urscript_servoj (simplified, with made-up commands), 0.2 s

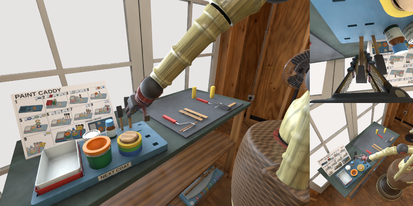R joints -56 -16 94 58 -90 27 121, 505 473 969, 73 26 -64, -27 96 8, 14. Torso joints 262. Base. Camera -153 516 1278, 89 -24 -38, -27 -96 -4
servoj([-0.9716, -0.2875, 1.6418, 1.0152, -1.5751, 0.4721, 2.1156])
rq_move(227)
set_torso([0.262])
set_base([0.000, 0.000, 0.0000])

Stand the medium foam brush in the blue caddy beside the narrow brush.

servoj([-1.0036, -0.2882, 1.6620, 1.0259, -1.6934, 0.5402, 2.2320])
rq_move(255)
set_base([0.000, 0.000, 0.0001])
